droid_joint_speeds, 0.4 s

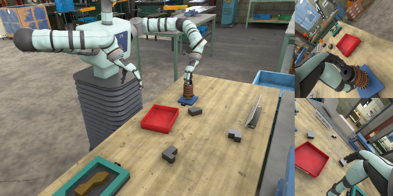R joints 101 104 -85 133 -125 71 -140, 451 -305 227, 0 0 -100, 100 0 0, 81, tips 13 -10 103, 18 89 104, 3 90 105. L joints 94 47 -85 81 134 -57 -27, 554 42 117, 0 2 -100, -10 99 2, 47, tips 13 -10 104, 18 -69 105, 3 -69 105. Torso joints 212. Base. Camera 970 -908 594, -52 71 -48, 82 56 -6

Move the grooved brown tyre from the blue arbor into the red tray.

[0.00, -0.01, 0.00, 0.00, -0.01, 0.00, 0.01, 0.00, 0.000, 0.000, 0.000, 0.000, 0.000, 0.000, 0.000, 0.000, 0.000, -0.21, -0.81, 0.86, -1.33, 0.70, -2.29, -1.11, 0.52, 0.000, -0.012, 0.000, 0.000, 0.014, 0.000, 0.000, 0.013, 0.000, 0.002, 0.000, 0.000, 0.000]
